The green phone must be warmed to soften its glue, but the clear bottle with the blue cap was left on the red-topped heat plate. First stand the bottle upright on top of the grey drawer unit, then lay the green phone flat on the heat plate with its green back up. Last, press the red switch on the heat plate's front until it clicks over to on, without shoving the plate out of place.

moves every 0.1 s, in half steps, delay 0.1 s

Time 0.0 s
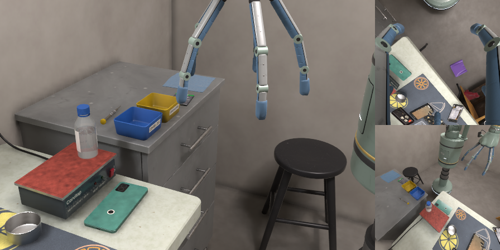C526 R519559402500600500459500409182t500400692i595469692m559581692r441581692l405469692e557453424

hold
R500504500
R500516500e500516500
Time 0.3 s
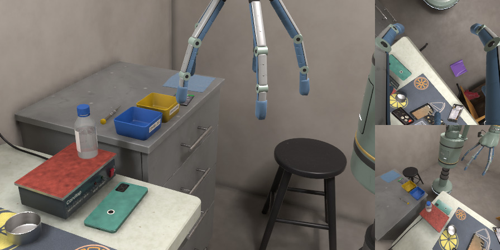C526 R519560402500600500459500409182t500400692i595469692m559581692r441581692l405469692e557453424

R500532500e500532500
R500544500e500544500
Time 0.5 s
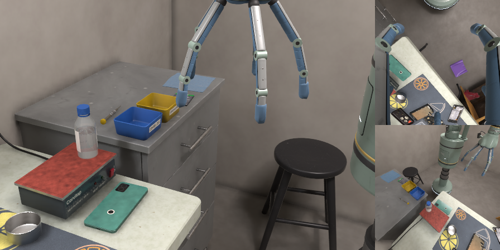C526 R519562403500600500459500409182t500400692i595469692m559581692r441581692l405469692e557454424

R500552500e497548499
R500550500e499546498
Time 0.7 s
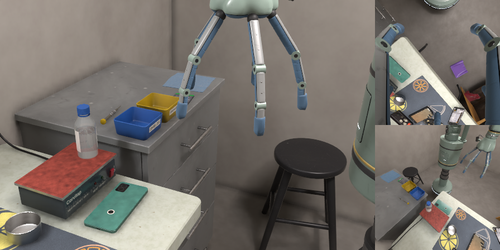C526 R519566403500600500459500409182t500400692i595469692m559581692r441581692l405469692e557458424

R500546500e500544500
R500542500e500542500
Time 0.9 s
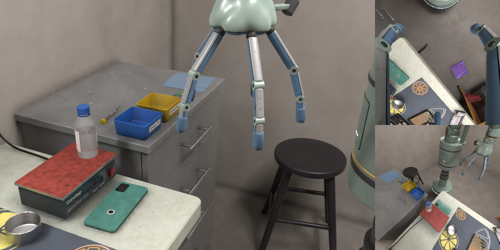C526 R519572403500600500459500409182t500400692i595469692m559581692r441581692l405469692e557464423

R499540498e500542500
R499542498e500542500
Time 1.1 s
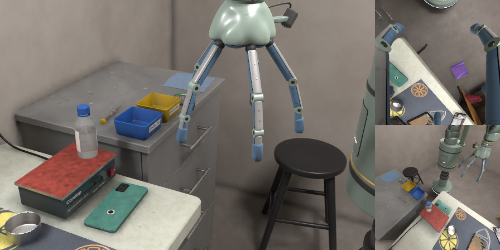C526 R519577403500600500459500409182t500400692i595469692m559581692r441581692l405469692e557468424

R500540500e500542500
R500538500e503540501
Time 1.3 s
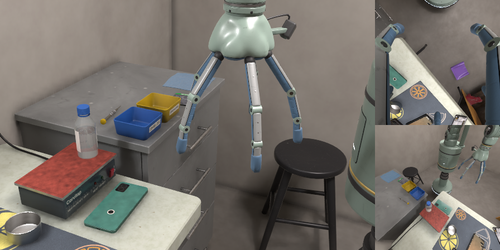C526 R519582402500600500459500409182t500400692i595469692m559581692r441581692l405469692e557473424

R500532500e503538501
R500520500e503526501
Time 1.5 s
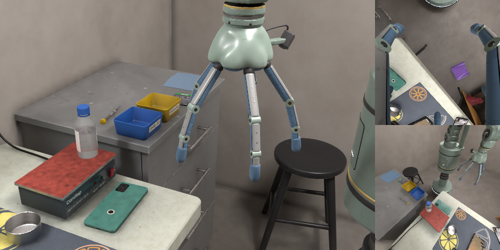C526 R519584402500600500459500409182t500400692i595469692m559581692r441581692l405469692e557477424

hold
hold
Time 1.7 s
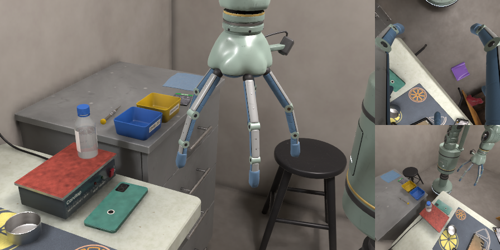C526 R519587402500600500459500409182t500400692i595469692m559581692r441581692l405469692e557480424

hold
hold
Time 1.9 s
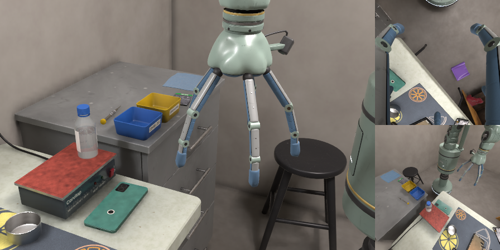C526 R519587402500600500459500409182t500400692i595469692m559581692r441581692l405469692e558480424

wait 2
Ri507498497l493498497
Ri519494491l481494491
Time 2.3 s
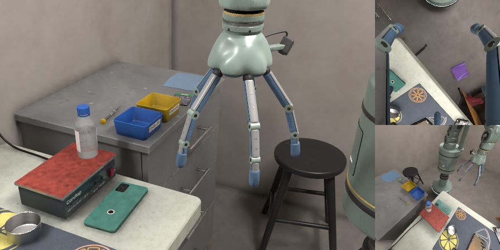C526 R519587402500600500459500409182t500400692i595469692m559581692r441581692l405469692e557480424

Ri531490484l469490484
Ri530490482l470490482
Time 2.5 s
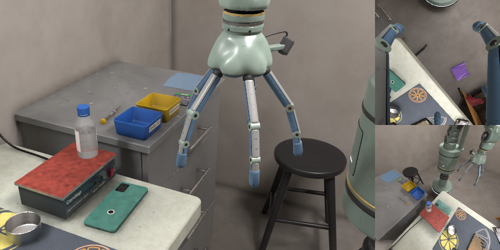C526 R519587402500600500459500409182t500400692i603467688m559581692r441581692l397467688e557480424

Ri523493484l477493484
Ri513496489l487496489
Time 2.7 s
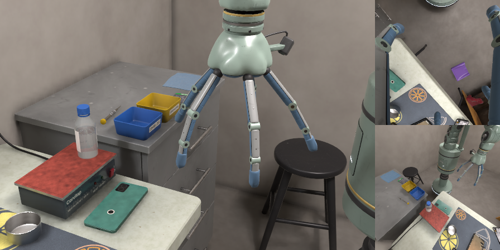C526 R519587402500600500459500409182t500400691i625459676m559581692r441581692l375459676e557480424

hold
hold
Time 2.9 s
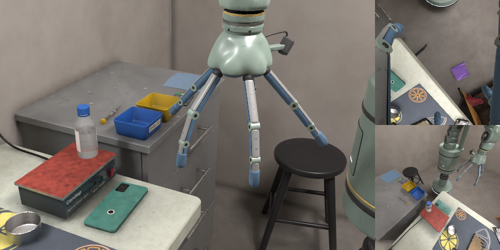C526 R519587402500600500459500409182t500400691i637456667m559581692r441581692l363456667e557480424

R485502517499508503500t500503500m499498500r501498500
R467502536495518506500t500508500m495493500r505493500
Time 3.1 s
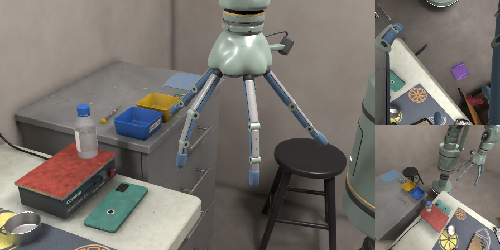C526 R519587402500600500459500409182t500400692i635456669m559581692r441581692l365456669e557480424

R452502553493526511500t500512500m493491500r507491500
R443500560493532513500t500510500m494491500r506491500
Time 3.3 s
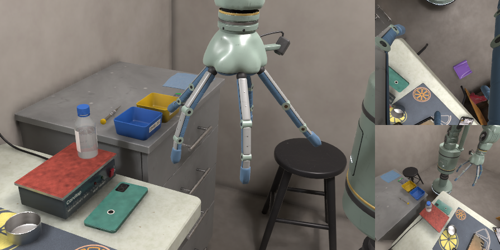C526 R516587406498600499453498412180t500404692i635456669m557578692r443578692l365456669e556480427

R440502563493534513500t500507500m494491500r506491500
R441504565493534513500t500505500m494491500r506491500
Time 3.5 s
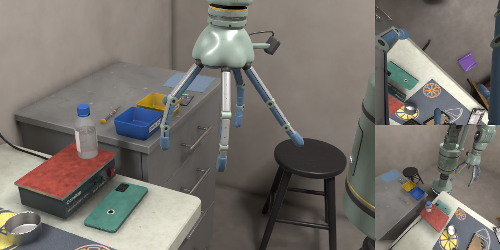C526 R510587412494600497444494417163t500412692i635456669m552571692r448571692l365456669e555480432

R441502565492534513500t500505500m494491500r506491500
R441502565492534513500t500507500m494491500r506491500
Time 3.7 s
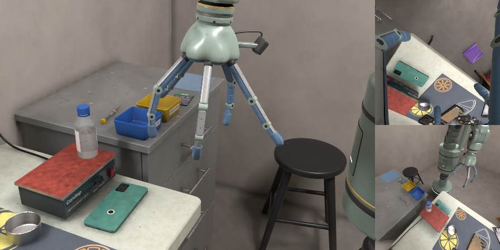C526 R503588419489599495435489425152t500416692i635456669m548565692r452565692l365456669e553481437

R441502565493534513500t500508500m494491500r506491500
R440502563494534514500t500508500m493491500r507491500
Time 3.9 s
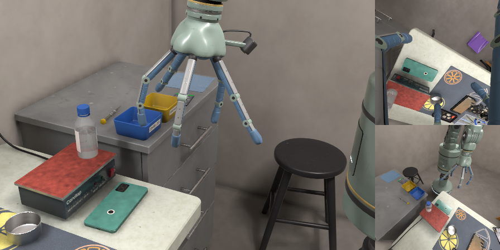C526 R496588425484599493426484434140t500420692i635456669m544560692r456560692l365456669e551481443

R440502563494534514500t500508500m493491500r507491500
R440502563493534513500t500508500m493491500r507491500
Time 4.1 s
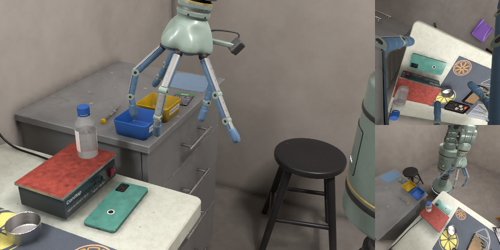C526 R490588432479598493420479445127t500425692i635456669m539554692r461554692l365456669e549482447

R440502563493534513500t500509500m493491500r507491500
R440502563494534514500t500509500m497496500r503496500
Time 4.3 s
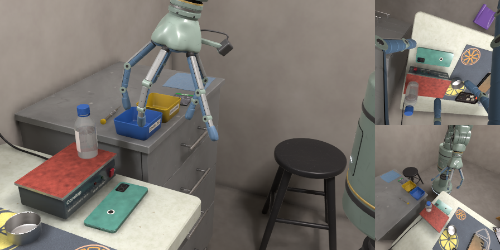C526 R483588439474596494414474456114t500431692i635456669m535548692r465548692l365456669e547484451

R442502562494534514500t500509500m497496500r503496500
R442504562493534513500t500509500m498497500r502497500
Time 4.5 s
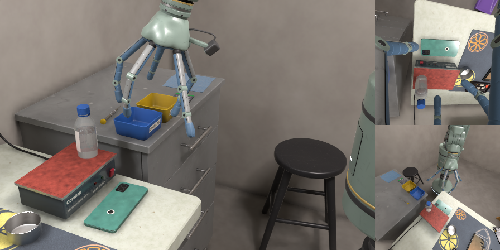C526 R478588444471595494411471464104t500435692i635456669m532544692r468544692l365456669e545485455

R440504563493534513500t500509500
R441502560494532514500t500502499m498497499r502497499
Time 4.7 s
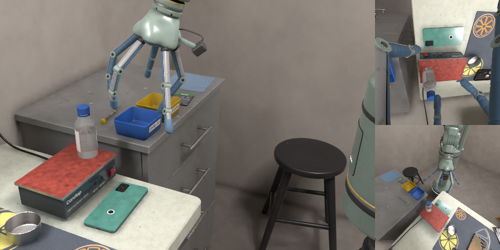C526 R470588452465594497409465479095t500443692i635456669m531542692r469542692l365456669e542487458

R447500552493528513500t500511498i501500499m493490498r507490498l499500499
R461502542495524510500t500501500i504499496m500499500r500499500l496499496
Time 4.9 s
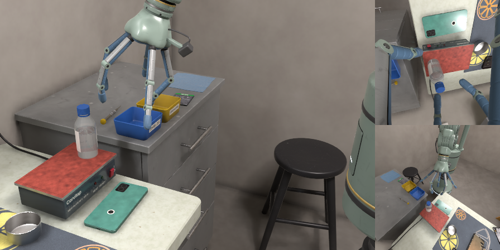C526 R463589459460592499409460491090t500447692i635456669m530541692r470541692l365456669e540490461

R478504524t500502501i505498495m502503501r498503501l495498495
Ri505498495l495498495
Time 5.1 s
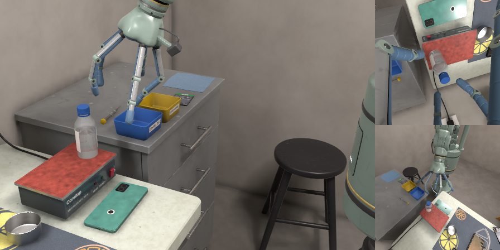C526 R458589464457591500409457500078t500452691i633457670m526535690r474535690l367457670e538492463

R500498500501500502500i505498495l495498495
Ri505498495l495498495
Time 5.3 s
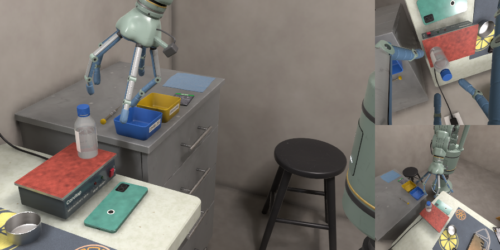C526 R457589465457590501410457502087t500450692i635456669m529540692r471540692l365456669e537492463

hold
R490510501i504499496l496499496
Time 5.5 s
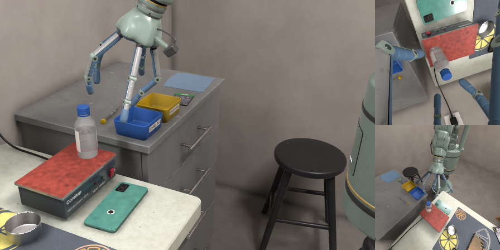C526 R457589465456590501410456502088t500450692i635456669m530541692r470541692l365456668e538492463

R471526501l498499498
R450544501
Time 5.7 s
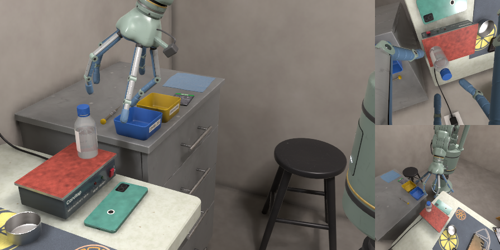C526 R457589465456590501410456502088t500450692i637455667m530541692r470541692l363455667e537493463

R437558501
R440572502l500500499
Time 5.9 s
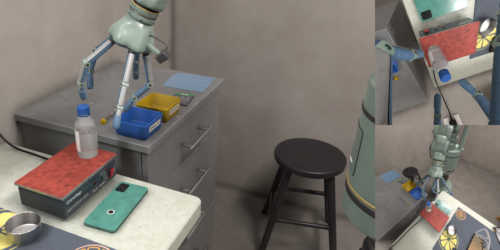C526 R452593465457590501410457502088t500450692i636456668m530541692r470541692l362455666e532498463

R453578502
R469570501t500505500i502499498m497496500r503496500
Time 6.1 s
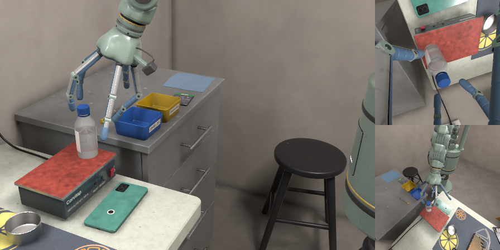C526 R445601465457590501410457502088t500450692i636456668m530541692r470541692l362455666e526507463

R484556501
R492536500t500506500m497496500r503496500
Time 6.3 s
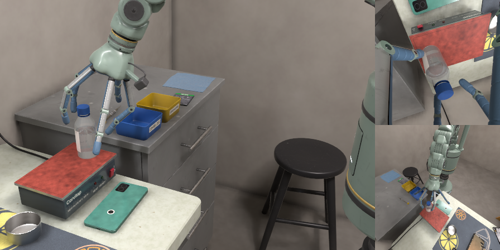C526 R442608465457590501410457502086t500451692i636456668m529540692r471540692l368457671e523515463

Rt500505500m497496500r503496500
R500502500t500504499m498497499r502497499l494498494
